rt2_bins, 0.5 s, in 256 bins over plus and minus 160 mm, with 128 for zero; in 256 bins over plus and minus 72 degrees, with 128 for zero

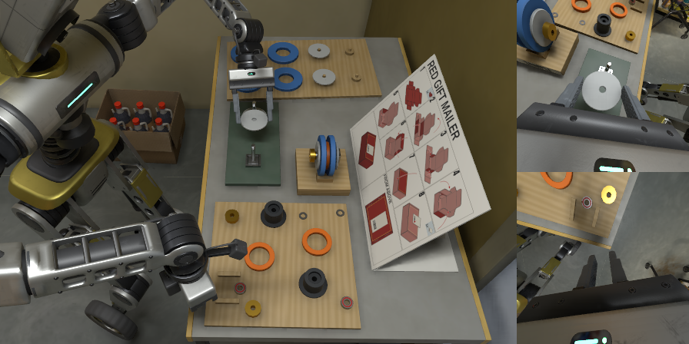R 478 -202 142, 0 0 -100, 82 -57 0, 23. L 365 264 111, 37 -59 -72, -85 -53 0, 69. Base. Camera 708 -418 909, -26 54 -80, 90 44 0

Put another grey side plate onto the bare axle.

0 128 128 128 128 128 128 201 127 122 128 127 128 125 114 128 128 128
